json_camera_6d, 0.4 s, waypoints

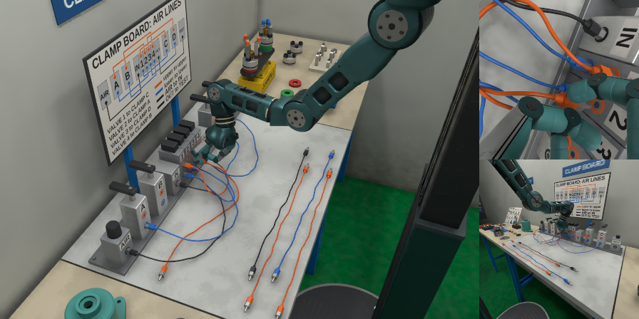R -112 16 1384, -50 73 47, -79 -60 9, 24, tips 0 29 104, 15 9 135, -12 7 136. Base. Camera 973, 0 -77 -64
{"arm": {"position": [-0.112, 0.016, 1.384], "rotation": [-0.347, 0.324, -0.880, -0.795, -0.600, 0.093], "gripper": 0.024, "thumb": [0.000, 0.029, 0.104], "index": [0.015, 0.009, 0.135], "middle": [-0.012, 0.007, 0.136]}, "base": [0.000, 0.000, 0.000]}

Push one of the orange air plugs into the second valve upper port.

{"arm": {"position": [-0.118, 0.012, 1.386], "rotation": [-0.328, 0.426, -0.843, -0.873, -0.477, 0.099], "gripper": 0.009, "thumb": [0.000, 0.029, 0.104], "index": [0.006, 0.004, 0.128], "middle": [-0.004, 0.003, 0.131]}, "base": [0.000, 0.000, 0.000]}
